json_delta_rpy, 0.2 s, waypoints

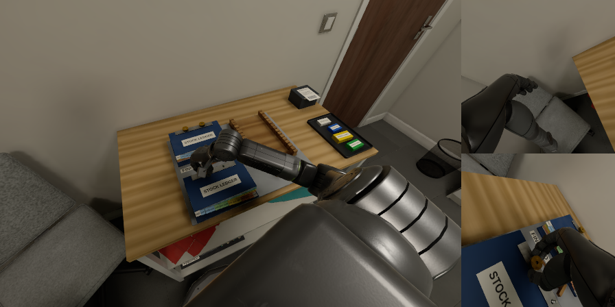R 426 -213 82, -1 -1 -100, 94 33 -1, 26, tips 15 27 124, 23 68 126, 6 67 125, -9 42 56, -22 41 51. L 525 173 441, 0 0 -100, -100 0 0, 96, tips 15 12 123, 21 -106 124, 4 -106 125, -13 -107 122, -28 -104 102. Base. Head -38 50. Camera 53 -48 663, 50 -40 -77, -62 -79 0

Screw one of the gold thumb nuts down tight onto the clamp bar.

{"right": {"position": {"x": 1.2, "y": -0.6, "z": 1.1}, "rotation": {"roll": 0.6, "pitch": -0.3, "yaw": 49.9}, "thumb": {"thumb_x": 0.1, "thumb_y": 0.1, "thumb_z": 0.0}, "index": {"index_x": -0.1, "index_y": -0.3, "index_z": -0.1}, "middle": {"middle_x": 0.1, "middle_y": -1.2, "middle_z": -0.4}, "ring": {"ring_x": -0.5, "ring_y": -0.8, "ring_z": 0.9}, "little": {"little_x": 0.6, "little_y": -0.9, "little_z": 0.6}}, "left": {"position": {"x": -0.2, "y": 0.4, "z": -0.1}, "rotation": {"roll": 0.0, "pitch": 0.1, "yaw": 0.0}}, "base": {"forward": 0.2, "left": 0.5, "turn_left": 0.0}}
